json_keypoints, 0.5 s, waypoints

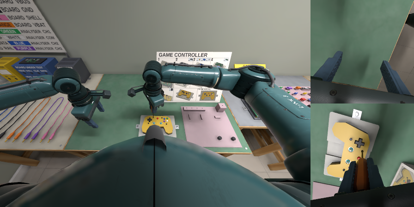R 402 9 117, -1 1 -100, 89 45 0, 19. L 349 256 127, 0 0 -100, -100 2 0, 74. Base. Head 0 52. Camera 105 0 534, 62 0 -78, -1 -100 0
{"right": {"points": [402.2, 7.1, 237.2, 383.9, -0.2, 117.2, 419.1, 17.5, 117.2]}, "left": {"points": [348.5, 256.2, 247.4, 301.7, 257.0, 127.3, 396.0, 255.3, 127.6]}, "base": [0.0, 0.0, 0.000], "head": [-0.006, 0.900]}

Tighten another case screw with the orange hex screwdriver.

{"right": {"points": [401.0, 7.1, 235.2, 393.8, 15.1, 115.3, 408.8, 1.8, 115.2]}, "left": {"points": [348.6, 256.1, 247.8, 301.9, 256.9, 127.6, 396.2, 255.2, 128.0]}, "base": [0.1, 0.0, 0.000]}
